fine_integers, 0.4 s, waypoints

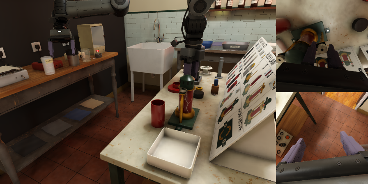R 455 -475 251, 44 37 -82, 64 -77 0, 94. L 338 142 167, 0 0 -100, -89 46 0, 32. Base. Camera 1062 279 415, -80 -44 -40, -46 89 -4
45482,-47467,25053,-26501,-9588,-8298,9400,33836,14231,16709,-16314,26836,-50,3160,0,0,0

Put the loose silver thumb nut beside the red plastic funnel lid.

45487,-47449,25052,-26498,-9587,-8302,9400,33920,14284,16733,-15083,27539,16,1885,13,10,1
